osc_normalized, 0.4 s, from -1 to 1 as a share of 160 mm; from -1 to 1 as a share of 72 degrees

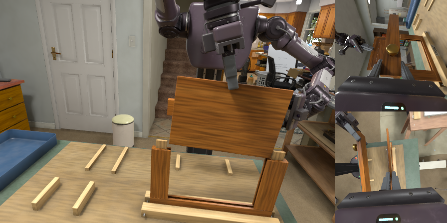R 630 -54 399, 1 30 -95, 100 -4 0, 5. L 507 106 285, 54 -84 0, -1 0 -100, 49. Base. Camera 1075 -174 495, -93 -4 -36, -6 100 5

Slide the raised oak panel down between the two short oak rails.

[0.001, -0.027, -0.051, 0.020, -0.003, 0.000, 1.00, 0.000, 0.000, 0.000, 0.000, 0.000, 0.000, 0.29, 0.000, 0.000, 0.000]
